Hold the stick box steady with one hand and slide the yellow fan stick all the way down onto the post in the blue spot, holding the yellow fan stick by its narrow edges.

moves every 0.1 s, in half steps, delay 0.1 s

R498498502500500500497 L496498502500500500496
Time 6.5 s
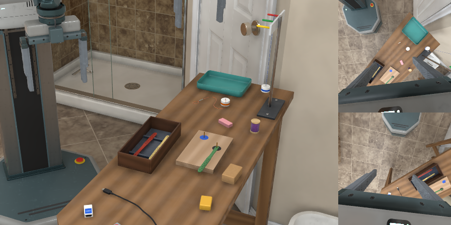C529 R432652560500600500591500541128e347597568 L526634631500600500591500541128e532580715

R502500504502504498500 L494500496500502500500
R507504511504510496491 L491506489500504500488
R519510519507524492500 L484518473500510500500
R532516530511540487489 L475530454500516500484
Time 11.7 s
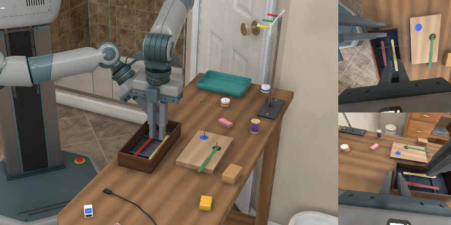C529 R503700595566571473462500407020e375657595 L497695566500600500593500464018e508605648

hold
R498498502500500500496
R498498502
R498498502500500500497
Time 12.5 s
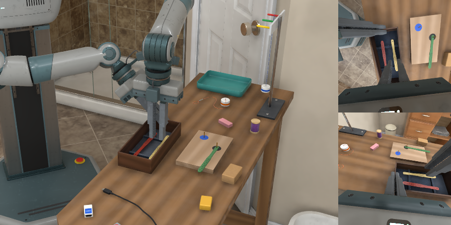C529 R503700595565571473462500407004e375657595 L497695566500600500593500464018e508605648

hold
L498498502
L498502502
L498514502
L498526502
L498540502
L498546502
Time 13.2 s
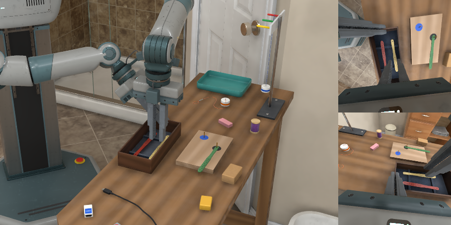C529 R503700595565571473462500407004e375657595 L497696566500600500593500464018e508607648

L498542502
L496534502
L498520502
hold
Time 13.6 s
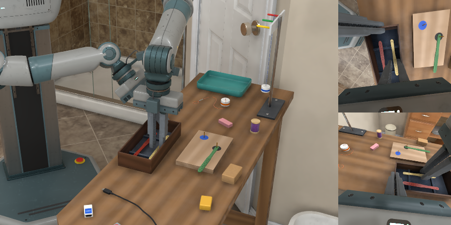C529 R503700595565571473462500407004e375657595 L497703566500600500593500464018e507611647

hold
L498500502500502498495
hold
L496498502500500500496
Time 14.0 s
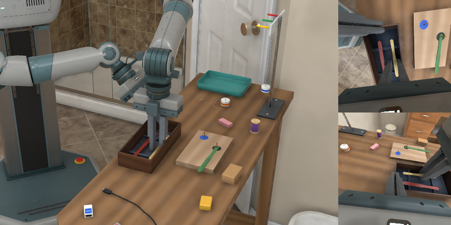C529 R503700595565571473462500407004e375657595 L497705566500600500593500464013e507612647

L498496502500500500500
hold
hold
L498498500498500500497
L498498500498500500504
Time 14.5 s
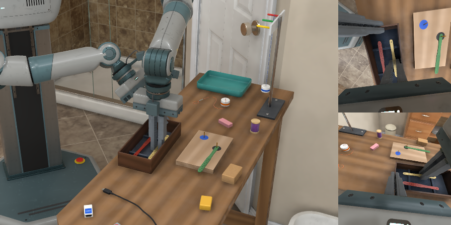C529 R503700595565571473462500407004e375657595 L497705566500600500593500463011e507612647

hold
hold
L496488502
L496478502
Re502502500 L498460502e496478496
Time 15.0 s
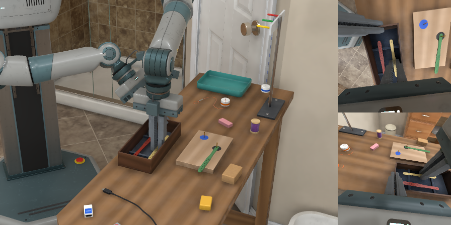C529 R503700595565571473462500407004e375657595 L497705566500600500593500463011e508611648

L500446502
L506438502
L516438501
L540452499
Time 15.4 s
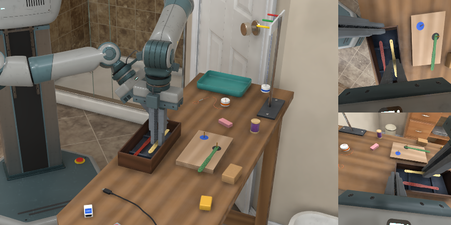C529 R503700595565571473462500407004e375657595 L497697566500600499593500463011e509606649

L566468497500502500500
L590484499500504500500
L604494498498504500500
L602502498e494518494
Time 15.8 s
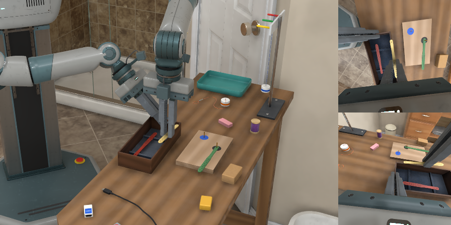C529 R503700595565571473462500407004e375657595 L505692566500600500593500462011e509606649

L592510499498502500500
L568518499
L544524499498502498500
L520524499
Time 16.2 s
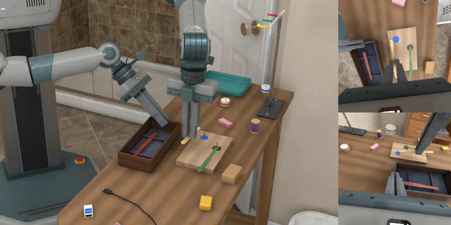C529 R503700595565571473462500407004e375657595 L522694565499600499592501461011e509609649

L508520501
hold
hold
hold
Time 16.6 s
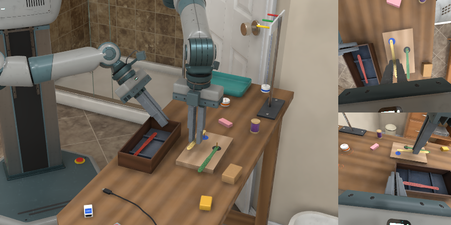C529 R503700595565571473462500407004e375657595 L523697565500600499592500461011e508611648

hold
L498500502
hold
hold
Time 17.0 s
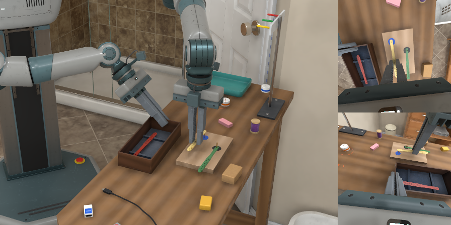C529 R503700595565571473462500407004e375657595 L524698565500600499592500461011e508611648

L496492502
L496488502502500500500
L498488502504500498500
L498494502508500497500
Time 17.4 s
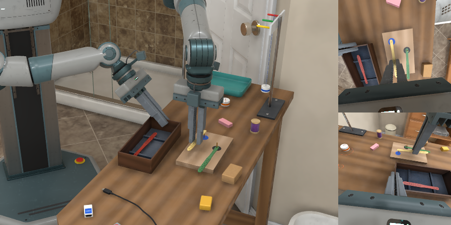C529 R503700595565571473462500407004e375657595 L524697565500600499592500461011e509611649

L498502502508500497500
L498506504
hold
hold
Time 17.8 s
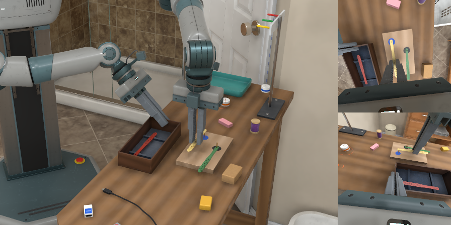C529 R503700595565571473462500407004e375657595 L524698565501600503592500460011e506612645

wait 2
L496498502
hold
L496502502
L496504502
hold
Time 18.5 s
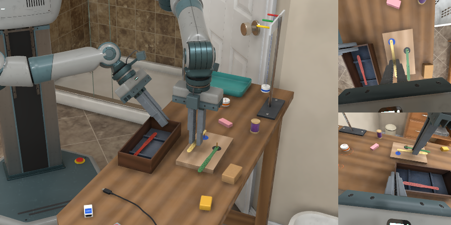C529 R503700595565571473462500407004e375657595 L524698565501600503592500461011e506612645

hold
L498498502
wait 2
L498498502
L498500502
L498506502
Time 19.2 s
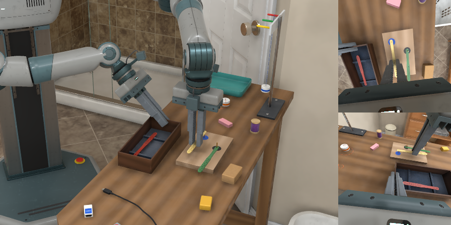C529 R503700595565571473462500407004e375657595 L524699565501600503592500461011e505613645

L498510502
L496514502
L496516502
L496516502
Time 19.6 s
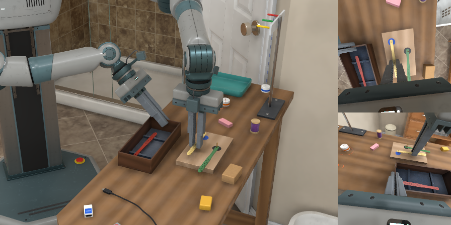C529 R503700595565571473462500407004e375657595 L524701565501600503592500461011e505614645

L498512502
hold
L498502504
hold
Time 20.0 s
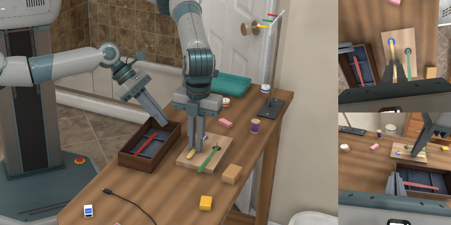C529 R503700595565571473462500407004e375657595 L524703565501600503592500461011e504615644

hold
hold
L496498502500500500511
hold
L496498502
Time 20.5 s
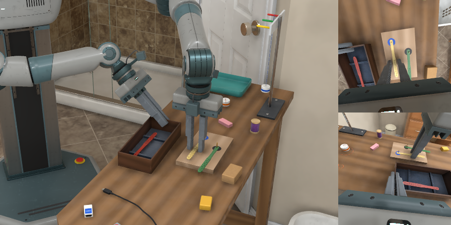C529 R503700595565571473462500407004e375657595 L524703565501600503592500461022e505615644

hold
R498496500500500500518 L498494502
L498488504
L496470506
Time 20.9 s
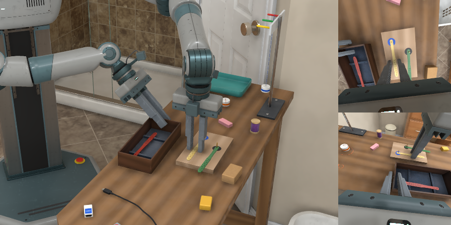C529 R503700595565571473462500407022e375657595 L524703565501600503592500460022e504615644

L493446512
R496496502 L489418519e523448520
R494494504 L486394529e532430534
R485486507 L484392533
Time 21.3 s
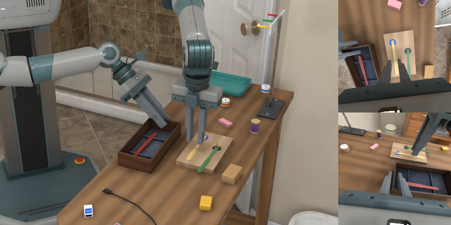C529 R503700595565571473462500407022e375657595 L523696566501600503592500460022e507611647

R473474512 L486406529
R456456519 L488434521
R438434523
R432426527
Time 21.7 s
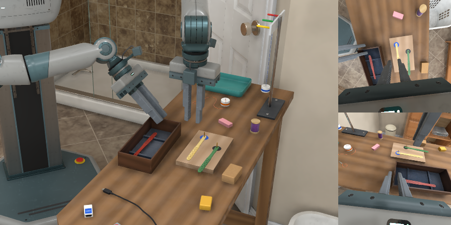C529 R499696597565571473462500407022e373656593 L521682571501600503592500460022e512601653

R436430525 L496492504
R452446521
R471468512
R485484507
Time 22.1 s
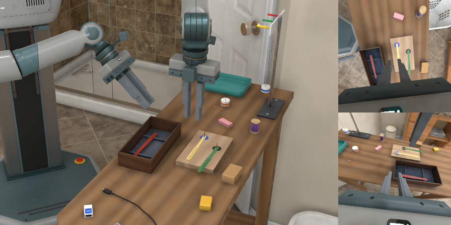C529 R490686600566571473462500407022e368654589 L521681571501600503592500460022e513600653

hold
hold
hold
hold
